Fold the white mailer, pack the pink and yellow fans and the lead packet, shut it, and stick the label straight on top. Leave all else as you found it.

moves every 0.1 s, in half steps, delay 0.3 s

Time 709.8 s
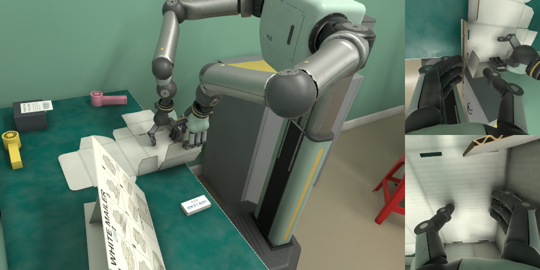C535 R487701518501600500584499554070t500455645i523543647m500543647r477543647e487590580 L509667481481593531450463578040t500530645i523472647m500472647r477472647e557573398

Le497502504
Lm500499500
hold
hold
Li500500499
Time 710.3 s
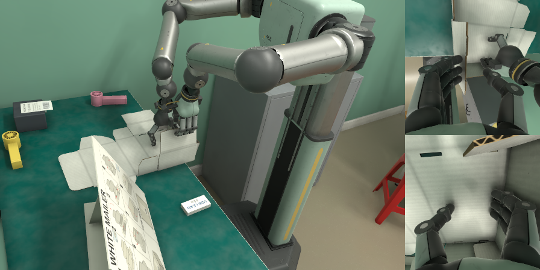C535 R487701518501600500584499554070t500455645i523543647m500543647r477543647e486590580 L502664492484595526449470580039t500530645i523473647m500473647r477472647e545570411

hold
L503500501
Rm500499500r500502500
hold
Li500500501
hold
